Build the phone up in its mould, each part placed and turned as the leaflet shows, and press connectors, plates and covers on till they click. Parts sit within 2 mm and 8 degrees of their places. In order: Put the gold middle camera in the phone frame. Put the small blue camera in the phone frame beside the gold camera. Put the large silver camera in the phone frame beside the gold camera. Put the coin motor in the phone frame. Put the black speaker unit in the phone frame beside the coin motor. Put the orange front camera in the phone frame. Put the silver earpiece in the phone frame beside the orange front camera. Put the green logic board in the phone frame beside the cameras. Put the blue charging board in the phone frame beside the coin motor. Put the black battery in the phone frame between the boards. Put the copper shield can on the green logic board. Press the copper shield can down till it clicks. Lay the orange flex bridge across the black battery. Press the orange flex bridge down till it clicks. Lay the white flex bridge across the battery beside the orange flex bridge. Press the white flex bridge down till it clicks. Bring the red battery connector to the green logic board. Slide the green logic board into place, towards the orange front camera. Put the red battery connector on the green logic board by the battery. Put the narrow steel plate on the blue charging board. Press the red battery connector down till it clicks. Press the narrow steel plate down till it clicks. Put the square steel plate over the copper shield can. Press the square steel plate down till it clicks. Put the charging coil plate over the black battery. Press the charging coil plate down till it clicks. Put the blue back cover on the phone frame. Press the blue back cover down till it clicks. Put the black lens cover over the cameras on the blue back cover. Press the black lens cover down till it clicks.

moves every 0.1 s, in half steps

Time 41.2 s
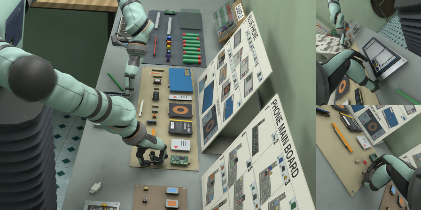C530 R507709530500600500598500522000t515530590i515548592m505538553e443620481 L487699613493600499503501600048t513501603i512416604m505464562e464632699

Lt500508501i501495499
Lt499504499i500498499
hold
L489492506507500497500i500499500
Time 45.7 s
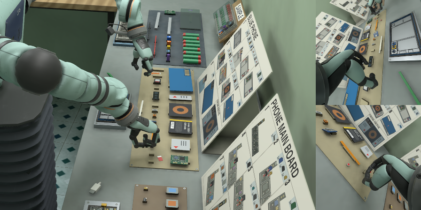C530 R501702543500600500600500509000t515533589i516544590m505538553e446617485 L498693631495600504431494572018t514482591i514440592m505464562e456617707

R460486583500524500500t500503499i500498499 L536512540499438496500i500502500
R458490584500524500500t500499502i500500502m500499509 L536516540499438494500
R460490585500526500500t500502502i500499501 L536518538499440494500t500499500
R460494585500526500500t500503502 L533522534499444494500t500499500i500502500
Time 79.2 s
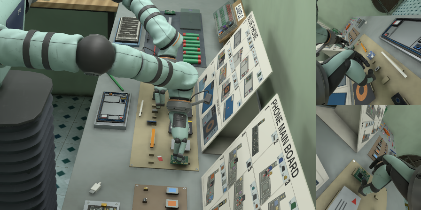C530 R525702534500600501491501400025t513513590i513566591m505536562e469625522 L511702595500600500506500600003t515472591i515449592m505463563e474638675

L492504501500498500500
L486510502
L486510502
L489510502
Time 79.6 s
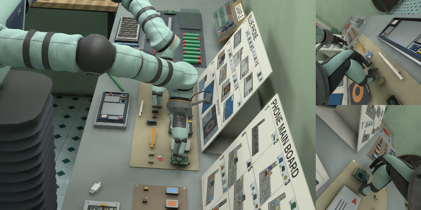C530 R524702534500600501491501400025t513513590i513566591m505536562e469625522 L509704596500600500505500600003t515472591i515449592m505463563e474638676

L492510501
L496512501
L498508502
L498502500
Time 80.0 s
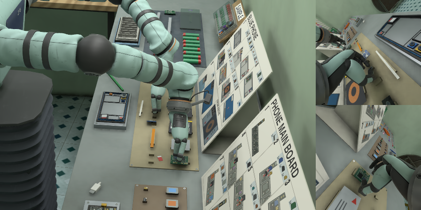C530 R525702534500600501491501400025t513513590i513566591m505536562e469625522 L509707596500600500505500600003t515472591i515449592m505463563e474640676

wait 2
Lt500497500i500503500
Lt499495500i500505500
Lt500495500
Lt500496500i501505500
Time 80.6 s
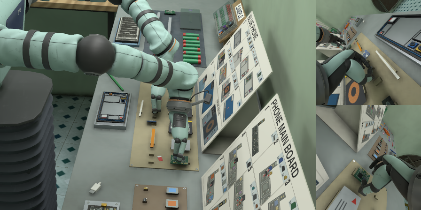C530 R525702534500600501491501400025t513513590i513566591m505536562e469625522 L509707596500600500505500600000t514468591i515452592m505463562e474640676

Lt500501499i500501499
Lt501498498i501503498m500500499
Lt501496497i501504497m500500497
hold
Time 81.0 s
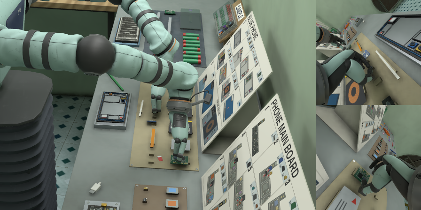C530 R525702534500600501491501400025t513513590i513566591m505536562e469625522 L509707596500600500505500600000t515469590i516453592m505463561e474640676

Li500504498m500500497
Lm500500497
hold
Lm500500497
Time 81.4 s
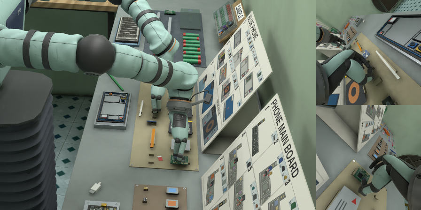C530 R524702534500600501491501400025t513513590i513566591m505536562e469625522 L509707596500600500505500600000t515469591i515453592m505463558e474640676

L498496500
L498492500
L496484501m500500498
L493478503
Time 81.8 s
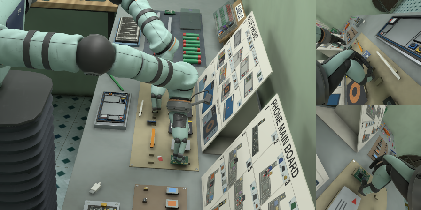C530 R525702534500600501491501400025t513513590i513566591m505536562e469625522 L509705596500600500505500600000t515469591i515453592m505463555e474639676

L485480508
L471486518m500499498
L451486531
L435486540e481472554
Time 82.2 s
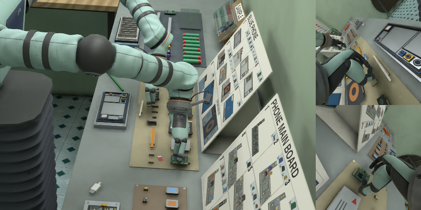C530 R525702534500600501491501400025t513513590i513566591m505536562e469625522 L505703598500600500505500600000t515469591i515453592m505463553e472635683

L424488547e477468557
L419490548500498502500
L424494545
L433498540
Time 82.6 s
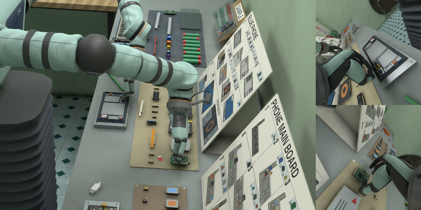C530 R524702534500600501491501400025t513513590i513566591m505536562e469625522 L488701608500600500504500600000t515469591i515453592m505462552e466629696

L449500528
L467500517
L483500507
hold
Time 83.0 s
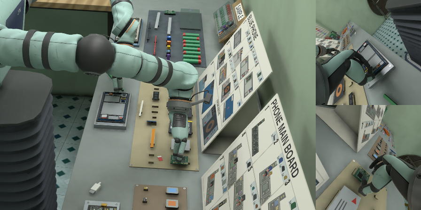C530 R524702535500600501491501400025t513513590i513566591m505536562e470625522 L479701614500600500504500600000t515469591i515453592m505462552e463627701

hold
L498498500
hold
hold
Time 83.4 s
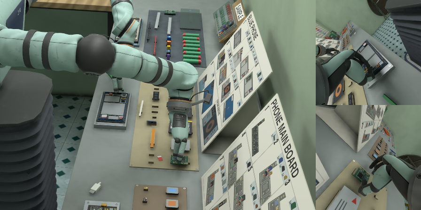C530 R525702534500600501491501400025t513513590i513566591m505536562e470625522 L479701614499600500504500600000t515469591i515453592m505462552e463627701

hold
hold
R496508497 L498504500500504500500
R496518497 L498510500500506498500
R496518497498500500500 L498508500
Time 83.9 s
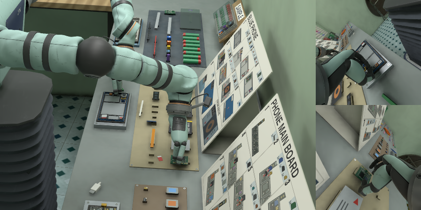C530 R524705534500600501491501400025t513513590i513566591m505536562e470627522 L479703614500600500507500600000t515469591i515453592m505462552e463629701

R496514499 L498506500
R498508500
R498502500 L498500498
hold
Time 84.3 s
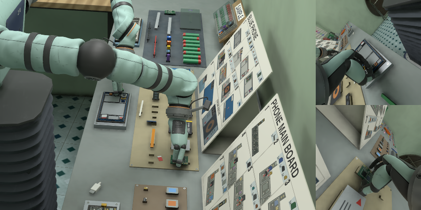C530 R524707534500600500491500400025t513513590i513566591m505536562e470629523 L479704614500600500507500600000t515469590i515453592m505462552e463629700

hold
L496498499
hold
Rt500502500i500497500 Lt500497498i501503498
Rt501505500i501495500 Lt500499499i500501499
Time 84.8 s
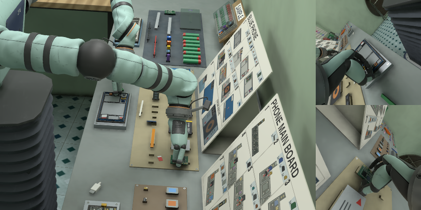C530 R524707534500600500491500400024t513514590i513564592m505536562e470629523 L479704614500600500507500600000t515469590i516453591m505462552e463629700

Ri501495500 Lt500501500i500499500
Ri501495500 Lt500502500
Rt500498500i500499500 Li500498500
Rt499500500i500497499m500500499
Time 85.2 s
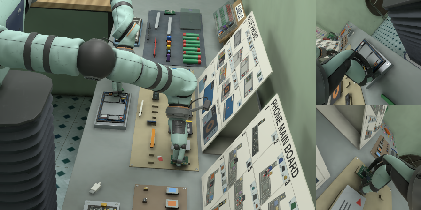C530 R524707534500600500491500400020t514516591i514561592m505536562e470629523 L479704614500600500507500600001t515470590i515452591m505462552e463630700

Rt499502499m500500497
Rt500504499i500496499 Lt500501500
Ri501495499m500500497
Rt501504499i501493498m500500497
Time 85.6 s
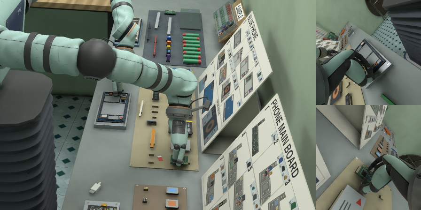C530 R524707534500600500491500400020t513516591i514561592m505536559e470629523 L479704614500600500507500600001t515471590i515451591m505462552e463630700

Rt500505499
Rt500506498i501492497m500500497 L498496500
L498490500
L500484498i499499500m500501503
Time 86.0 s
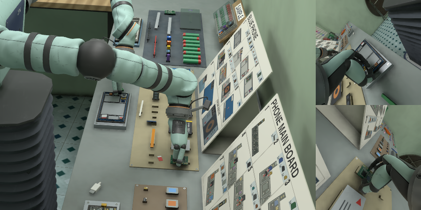C530 R524707534500600500491500400020t514516591i514561592m505537556e470629523 L479703614500600500507500600002t515471590i515451591m505462553e463629701

Rm500500498 L509478497m500501506
L518476499i500499500m500501507
L512484498m500500505
Rm500501499 L502494498m500500502
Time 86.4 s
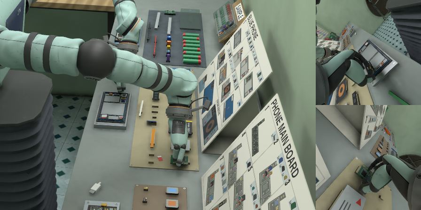C530 R524707534500600500491500400020t514516591i514561592m505537554e470629523 L482700614500600500507500600002t515471590i515450592m505464559e463628700

Lm500500502
Lm500500502
hold
hold
Lm500500501
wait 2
L498496500
L498494500
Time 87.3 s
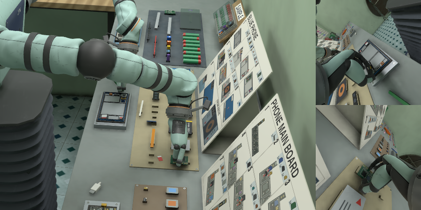C530 R524707534500600500491500400020t514516591i514561592m505537553e470629523 L482700614500600500507500600002t515471590i515450591m505464562e463628700

hold
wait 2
Lt500505500i499495500
Lt499511501i498489500
Lt499514501i498485500
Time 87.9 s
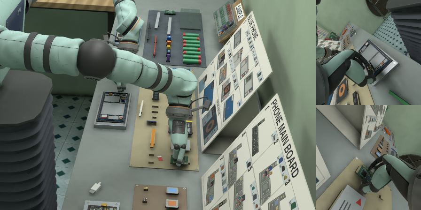C530 R524707534500600500491500400020t514516591i514561592m505537553e470629523 L482699614500600500507500600009t514476590i514445592m505464562e463627700

Lt498516503i498483503
Lt499517508i499483509
Lt500516512i500482513
Lt500519509i500484508
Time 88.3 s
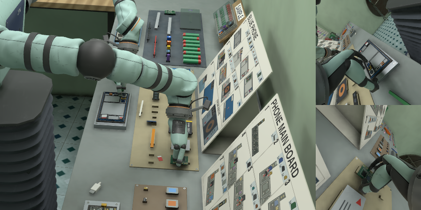C530 R524707534500600500491500400020t514516591i514561592m505537553e470629523 L482699614500600500507500600041t513496599i512421602m505464562e463627700

Lt501513504i500490502
Lt500507500
L498496498t500504500
L494494487502500500500t499502500
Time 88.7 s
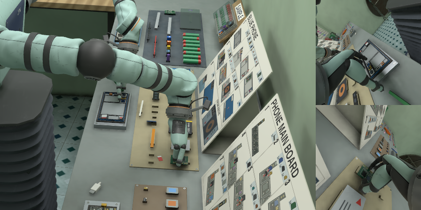C530 R524707534500600500491500400020t514516591i514561592m505537553e470629523 L482699614500600500507500600059t513509603i512411604m505464562e463627700

L490492474504500501500
L483490453508498499500e528478452
L478490436510498500500e535470431
L475490427512498500500
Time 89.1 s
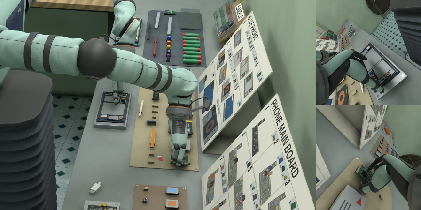C530 R524707534500600500491500400020t514516591i514561592m505537553e470629523 L479698605500600505506495600060t513510603i512411604m505464562e469623690

L475492429510498500500
L480496446508498499500
L487498468
L492504485502500498500
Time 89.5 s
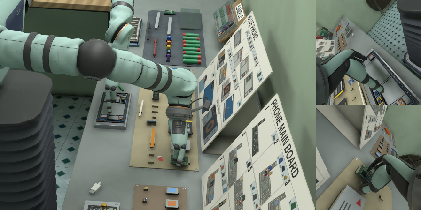C530 R524707534500600500491500400020t514516591i514561592m505537553e470629523 L475697593500599512504488599060t513510603i512411604m505464562e473620676

L495510495
L496510499
L498506500
L496502499
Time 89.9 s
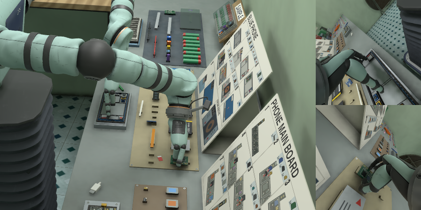C530 R524707534500600500491500400020t514516591i514561592m505537553e470629523 L475700592500599513505487599060t513510603i512411604m505464562e474621675

L494500501
L492498501i501500500
L492498501
hold
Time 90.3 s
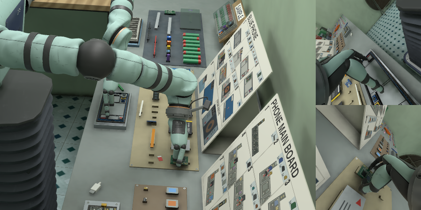C530 R524707534500600500491500400020t514516591i514561592m505537553e470629523 L474700592500599513505487599059t513510603i513412604m505464562e474621675

hold
L498496500
L498492500i500498499
L498486500i500497499
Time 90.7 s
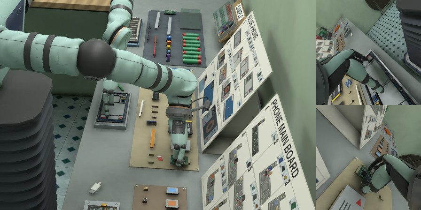C530 R524707534500600500491500400020t514516591i514561592m505537553e470629523 L474699592500599513505487599059t513510603i513413605m505464562e474620675

L498482500i500497499
L498484500i500498499
L498484502
L498486502
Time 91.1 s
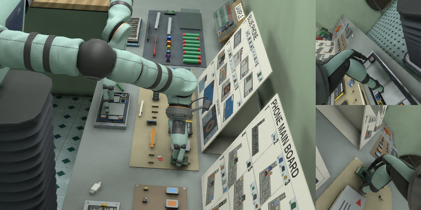C530 R524707534500600500491500400020t514516591i514561592m505537553e470629523 L474696592500599513505487599060t513510603i513412604m505464562e473618675

L496488499
L496490499
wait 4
L498498502
hold
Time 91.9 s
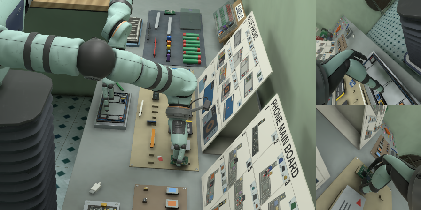C530 R524707534500600500491500400020t514516591i514561592m505537553e470629523 L474695592500599513505487599060t513510603i513411604m505464562e473617675

hold
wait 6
R498496500 L506496515498492500500t500499500i500505501
R498492500 L515492535498484500500t500494501i500512497
R498484502 L527490559498474500500t500491499i500517489
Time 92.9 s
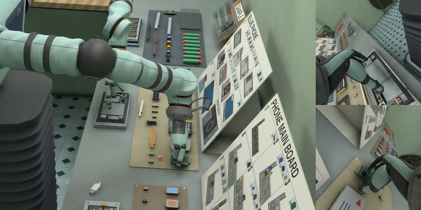C530 R524707534500600500491500400020t514516591i514561592m505537553e470628523 L476694596500599512499488599055t513508604i513418604m505464562e472617680

R495478503 L536488577496466499500t500488494i500514487
R488480512 L541488588496462499500t500487488i500510491
R479486527 L544490594496458499500t500489488i501509497
R466490547500498500500 L546490594496456499500t500489492i500503499e452488569
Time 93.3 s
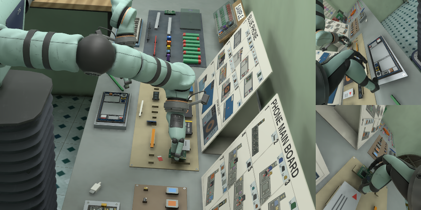C530 R522703537500600500491500400020t514516591i514561592m505537553e470625523 L485692614497600508470492595030t513492594i513435592m505464562e463615697

R455492564 L546490594498458498500t500494498
R450492571 L546490594498458498500t500499500i500503499m500500499
R447490577 L546492594498456498500t500500499i500502500m500499500
R445492580 L546494594498456498500i500501500
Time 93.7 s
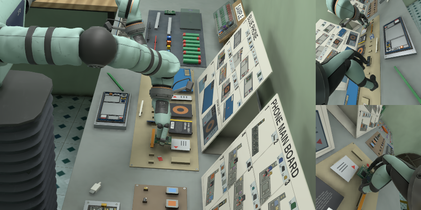C530 R512702553501600500492500400020t514516591i514561592m505537553e470622528 L496691636496600504440494580024t513487592i514438591m505464562e451613710

R445492580502498500500 L546494594499458496500t500496498i500502499m500500499
R445494578e504506537 L544494592499458496500t501496499i500501500m500500501
R445496576e505512545 L544494590499458496500t500499500i500502500m500501500
R445496576500498502500e504512553 L541494584499460496500t501500501i500500501m500500501
